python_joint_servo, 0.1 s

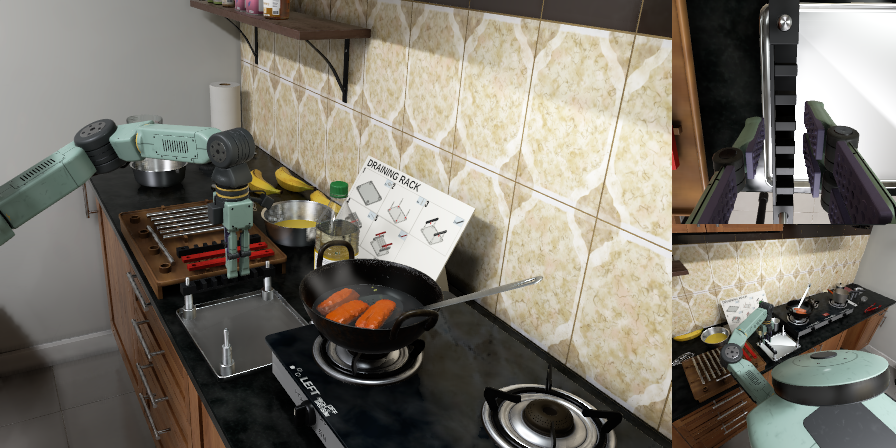R joints -23 113 85 83 67 97 -66, 734 -203 102, 0 0 -100, 5 -100 0, 30. Torso joints 572. Base. Camera 364 -1334 699, 43 81 -39, 89 -46 4
arm.servo_j([-0.408, 1.981, 1.476, 1.455, 1.169, 1.701, -1.145])
arm.gripper.move(0.030)
torso.move(0.572)
base.move(0.000, 0.000, 0.000)

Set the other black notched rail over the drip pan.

arm.servo_j([-0.458, 2.002, 1.449, 1.407, 1.155, 1.747, -1.065])
arm.gripper.move(0.033)
